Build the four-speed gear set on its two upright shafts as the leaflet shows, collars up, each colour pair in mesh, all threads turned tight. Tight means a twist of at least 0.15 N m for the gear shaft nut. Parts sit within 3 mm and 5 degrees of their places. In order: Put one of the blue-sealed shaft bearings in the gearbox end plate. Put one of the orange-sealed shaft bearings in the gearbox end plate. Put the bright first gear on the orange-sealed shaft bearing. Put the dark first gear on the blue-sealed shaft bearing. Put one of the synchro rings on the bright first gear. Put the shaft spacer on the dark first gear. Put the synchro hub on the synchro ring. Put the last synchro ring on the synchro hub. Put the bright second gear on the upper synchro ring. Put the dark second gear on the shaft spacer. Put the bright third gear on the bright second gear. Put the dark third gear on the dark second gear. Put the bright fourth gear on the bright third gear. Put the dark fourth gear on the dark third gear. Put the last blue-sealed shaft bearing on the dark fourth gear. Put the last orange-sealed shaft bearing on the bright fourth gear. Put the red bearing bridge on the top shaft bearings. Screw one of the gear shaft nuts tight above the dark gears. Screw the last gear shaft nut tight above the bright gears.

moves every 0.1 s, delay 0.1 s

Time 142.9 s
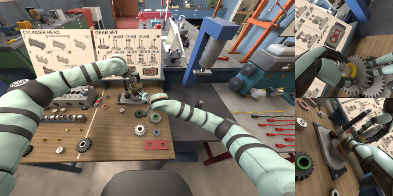C549 R497617346500596527447477582023t547587562i523621582m504626589e578592289 L480598368500600500452501412035t514487605i522440606m505440606e411551299 E499541

Rm498506493 Lt500501500i501499500m500499500
L500497498t500502500i500498500m500498500
R500495500501500501500i500501498m498506493 L500495498t500504499i499495499m500495499
Rm498506493 L500485498t499506499i498490499m500489499
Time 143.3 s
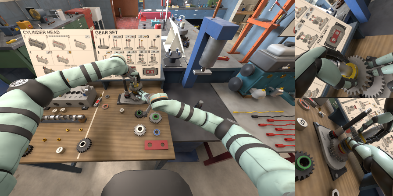C549 R497617346500596527447477582023t547587562i522619582m504628587e578592289 L480598368500600500452500412040t514489605i522437606m505437606e411551299 E499541

R500496500i500500499 L500475498
R500501499m498505492 L500473498t499502500i499495500m500495500
R501507498i499501499m499504494 L500477499t499499500i499499500
R501509497m499504493 L500487499i499501500m500501500
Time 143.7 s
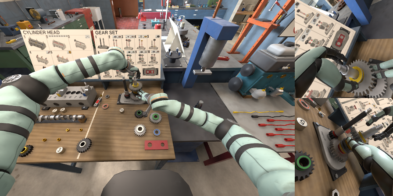C549 R497619346499596528447476582024t547587562i523619582m502630584e578593288 L480589368500600500452500412053t513494604i521428605m505428605e411546300 E499541

R501506497i500500501m500503495
R501504497m501504494
R502502496i500501500m501503495
R502501496i500501499m501504494
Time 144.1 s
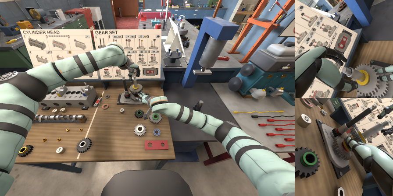C549 R497622345499596527447476582025t547587562i522619582m503631584e579594286 L480587368500600500452500412051t513493604i520429605m505429605e411545300 E499541

R502501496m501503495
R502500495m500503494
R503498493m500502495 L500498499
R504496492m500503494
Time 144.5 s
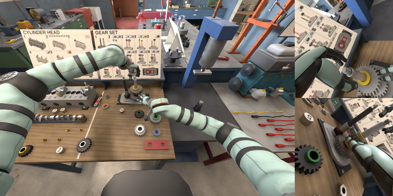C549 R498623344499596528447476582025t547587562i522620581m504630584e580595285 L480587368500600500452500412051t513493604i520429605m505429605e411545300 E499541

R504493492m500502495
R505486489m500503493 L500498498
R507480486m499502494
R507478486m499503494e508493502
